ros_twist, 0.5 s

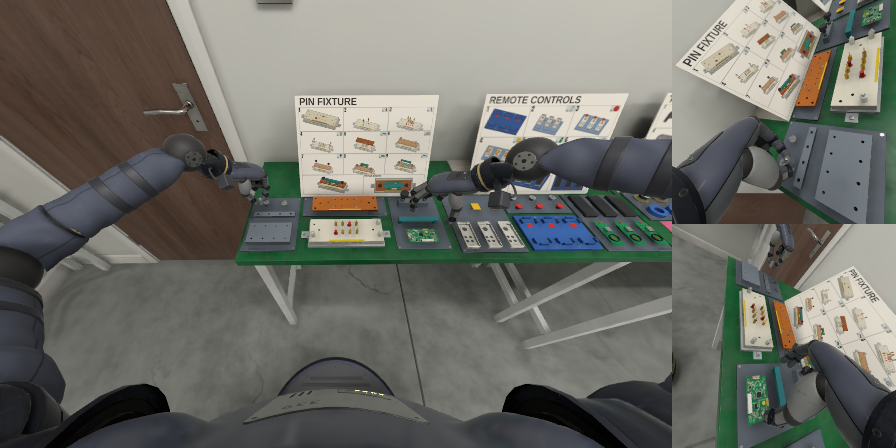R 498 -242 916, 0 0 -100, 56 83 0, 74, tips 15 2 125, 23 91 125, 7 91 125, -10 40 66, -22 39 59. L 574 215 889, 0 0 -100, -72 69 0, 1, tips 15 -34 124, 16 -56 125, 7 -45 63, -10 -41 57, -22 -41 51. Base. Head 0 52. Camera 125 0 1348, 62 0 -79, 0 -100 0

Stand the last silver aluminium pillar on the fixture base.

right_twist: {linear: {x: 0.000, y: 0.000, z: 0.000}, angular: {x: 0.00, y: 0.00, z: 0.00}}
right_gripper: {position: 0.074}
right_thumb: {thumb_x: 0.000, thumb_y: 0.000, thumb_z: 0.000}
right_index: {index_x: 0.000, index_y: 0.000, index_z: 0.000}
right_middle: {middle_x: 0.000, middle_y: 0.000, middle_z: 0.000}
right_ring: {ring_x: 0.000, ring_y: 0.000, ring_z: 0.000}
right_little: {little_x: 0.000, little_y: 0.000, little_z: 0.000}
left_twist: {linear: {x: -0.060, y: -0.214, z: 0.001}, angular: {x: 0.00, y: 0.00, z: 0.00}}
left_gripper: {position: 0.000}
left_thumb: {thumb_x: 0.000, thumb_y: 0.000, thumb_z: 0.000}
left_index: {index_x: 0.000, index_y: 0.000, index_z: 0.000}
left_middle: {middle_x: 0.000, middle_y: 0.000, middle_z: 0.000}
left_ring: {ring_x: 0.000, ring_y: -0.005, ring_z: -0.003}
left_little: {little_x: 0.000, little_y: 0.000, little_z: 0.000}
cmd_vel: {linear: {x: 0.000, y: 0.000}, angular: {z: 0.000}}
head: {pan: 0.00, tilt: 0.00}
